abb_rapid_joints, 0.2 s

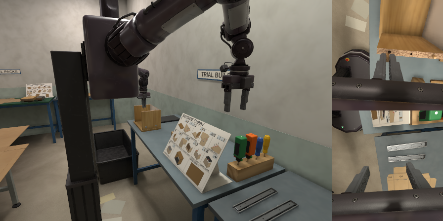R joints 131 56 -129 111 -79 19 50, 447 -288 411, 0 0 -100, 100 0 0, 70. L joints 82 80 -104 59 -70 10 -19, 378 656 232, 0 0 -100, 100 0 0, 6. Torso joints 925. Base. Camera -48 -746 556, 40 88 -24, 91 -42 0
T_ROB_R: MoveAbsJ [131.3,55.8,-128.8,111.3,-79.1,19.4,49.9], vmax, fine, tool0;
T_ROB_R: g_MoveTo 70.0;
T_ROB_L: MoveAbsJ [81.7,80.3,-104.4,58.7,-69.5,10.3,-19.5], vmax, fine, tool0;
T_ROB_L: g_MoveTo 5.9;
Set_torso [924.9];
Set_base [0.0,0.0,0.0];

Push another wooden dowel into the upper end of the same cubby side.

T_ROB_R: MoveAbsJ [131.3,55.8,-128.7,111.4,-79.1,19.4,50.0], vmax, fine, tool0;
T_ROB_L: MoveAbsJ [81.6,80.1,-104.5,58.4,-69.5,10.5,-19.6], vmax, fine, tool0;
T_ROB_L: g_MoveTo 0.0;
Set_base [0.1,-0.1,0.0];
